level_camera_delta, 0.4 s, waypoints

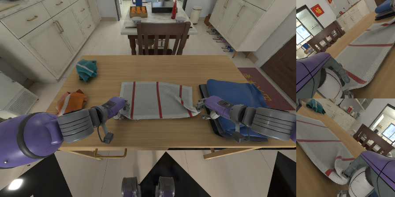R 247 426 225, -9 98 18, -43 -20 88, 23, tips 15 27 125, 20 66 125, 4 64 125, -13 64 122. L -111 426 223, 9 98 19, -42 21 -89, 20, tips 15 -29 124, 21 -64 125, 4 -64 125, -12 -64 122. Base. Head 0 54. Camera 1214, 0 81 58, 100 0 0

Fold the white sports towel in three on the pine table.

R499478497496489497515t500494499i500509499m500516500r500509500 L497483493498518502509t500505500i500493500m500493500r500493500 B500500500 E498500
